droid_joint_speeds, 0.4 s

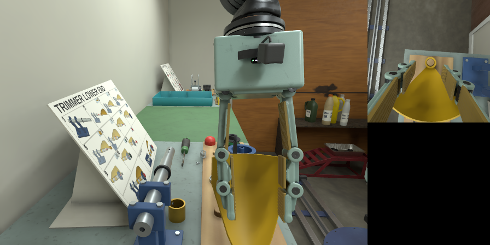R joints -34 47 86 24 41 -69, 751 594 134, -3 30 -95, 100 -6 -6, 64. Torso joints 147. Base. Camera 833 904 347, 9 -96 -28, -100 -9 -1

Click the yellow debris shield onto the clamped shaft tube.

[-0.03, 0.08, -0.01, 0.00, -0.10, -0.13, 0.62, 0.000, 0.000, 0.000, 0.000]
